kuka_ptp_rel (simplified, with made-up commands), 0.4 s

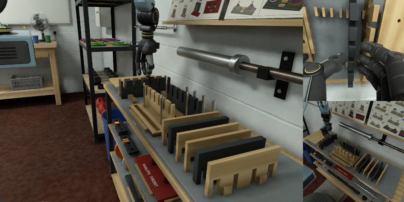R joints -8 46 17 103 -16 31 -51, 698 242 147, 1 10 -100, 11 99 10, 24, tips 0 -25 176, 30 22 178, 0 22 178, -30 22 178. Torso joints 585. Camera 180 -798 389, 44 83 -33, 89 -46 1

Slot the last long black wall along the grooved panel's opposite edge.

PTP_REL {A1 -0.54, A2 1.22, A3 -0.55, A4 -0.30, A5 -0.47, A6 -0.77, A7 0.18}
GRIP(23.3)
